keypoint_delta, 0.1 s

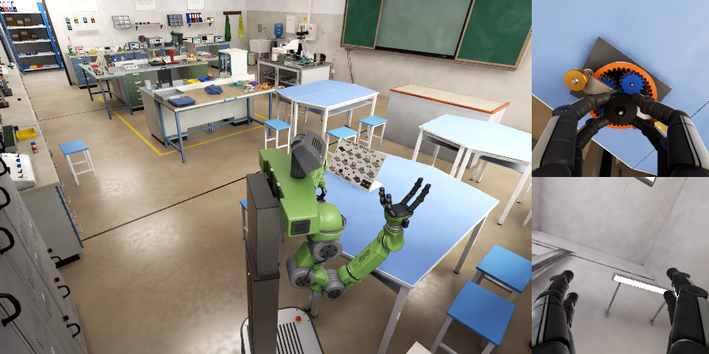R 464 539 824, -7 -99 -10, -96 9 -28, 126, tips 18 -74 147, 18 74 147, -18 74 147, -18 -74 147. L 348 1138 1638, 0 100 -2, 95 0 -32, 27, tips 19 21 145, 18 -21 145, -18 -21 145, -18 22 145. Base. Camera 1233, 0 51 86, 100 0 0

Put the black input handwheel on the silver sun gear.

R500500500500500500500500500t500500500i500500500m500500500r500500500 L500500499485500505514500495t499487495i503521492m503521492r503478491 B500500500
